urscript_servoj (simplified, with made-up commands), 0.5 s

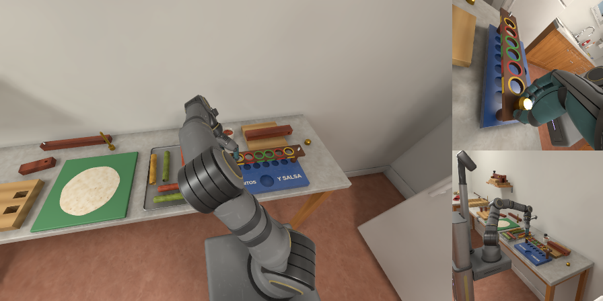R joints 119 -39 123 90 6 94 133, 417 65 108, 1 0 -100, -64 -76 -1, 20, tips 13 22 104, 17 53 105, 4 54 104. Torso joints 522. Base. Head -10 50. Camera 16 146 630, 63 -11 -77, -17 -99 0
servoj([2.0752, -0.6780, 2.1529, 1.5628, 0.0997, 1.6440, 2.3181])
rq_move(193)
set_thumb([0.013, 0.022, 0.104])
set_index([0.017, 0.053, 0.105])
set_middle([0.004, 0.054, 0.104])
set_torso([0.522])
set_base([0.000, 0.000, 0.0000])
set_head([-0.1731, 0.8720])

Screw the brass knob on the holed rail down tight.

servoj([2.1338, -0.7383, 2.1389, 1.4915, 0.2066, 1.7480, 2.4225])
rq_move(177)
set_thumb([0.013, 0.018, 0.105])
set_index([0.018, 0.056, 0.105])
set_middle([0.004, 0.057, 0.105])
set_base([0.000, 0.000, 0.0001])
set_head([-0.1715, 0.8724])
